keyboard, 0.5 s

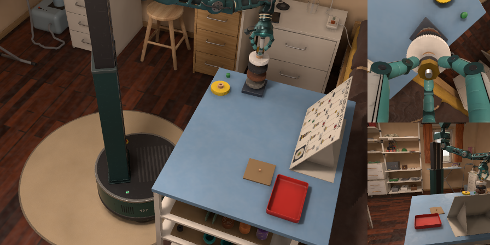R 390 1295 1817, 0 100 0, 15 0 99, 39, tips 0 -27 152, 24 14 152, -24 14 152. Base. Camera 1545, 1 70 71, 100 -1 0

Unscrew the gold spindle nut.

> d1 w1 q32 x23 thumb 0 14 -8 index -20 -11 -12 middle 18 -11 -12
